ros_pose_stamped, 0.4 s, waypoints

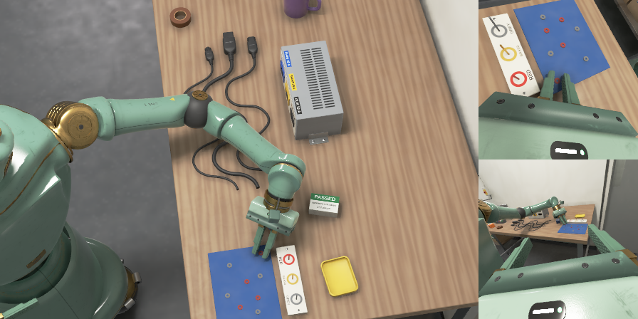R 415 -109 1019, 27 96 -7, 96 -26 5, 110. L 576 370 819, 19 -65 -73, -96 -28 0, 16. Camera 1078 -168 2593, -35 34 -87, 74 67 -3
right_pose: {position: {x: 0.4147, y: -0.1092, z: 1.0192}, orientation: {x: -0.571, y: -0.457, z: -0.553, w: 0.400}}
right_gripper: {position: 0.1100}
left_pose: {position: {x: 0.5756, y: 0.3700, z: 0.8186}, orientation: {x: 0.745, y: -0.559, z: 0.291, w: 0.220}}
left_gripper: {position: 0.0160}

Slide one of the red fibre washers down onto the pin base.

right_pose: {position: {x: 0.4149, y: -0.1089, z: 1.0187}, orientation: {x: -0.571, y: -0.457, z: -0.553, w: 0.399}}
left_pose: {position: {x: 0.5757, y: 0.3694, z: 0.8171}, orientation: {x: 0.745, y: -0.559, z: 0.291, w: 0.220}}
left_gripper: {position: 0.0121}
